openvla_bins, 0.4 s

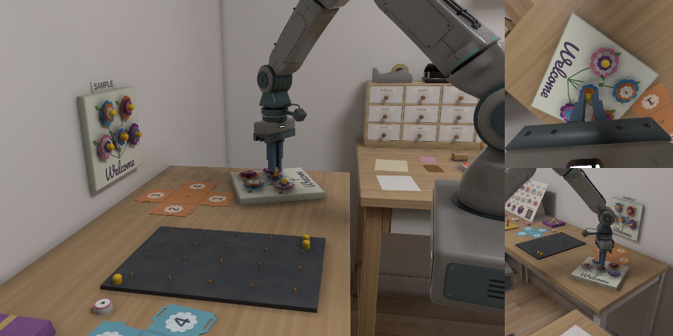R 59 -7 1118, 2 96 29, -70 22 -68, 13. Base. Camera 1175, -2 -96 -28

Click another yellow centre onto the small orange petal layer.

128 130 128 128 128 128 0 128 128 128
